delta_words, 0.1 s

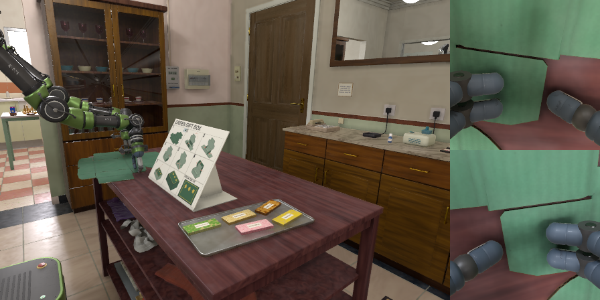R -423 426 1307, -8 99 15, -45 -17 88, 33, tips 0 -26 129, 12 24 131, -12 24 131. L -586 426 1626, 8 99 -15, -45 17 88, 33, tips 0 26 129, 12 -25 130, -12 -25 130. Base. Camera 431, 0 24 97, 100 -1 0

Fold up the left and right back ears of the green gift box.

R left 6 down 3 away 8 tipaway 0 open 1t500499501i500500500m500500500 L right 3 down 3 near 9 tipaway 0 open 1t500501501i500500500m500500500
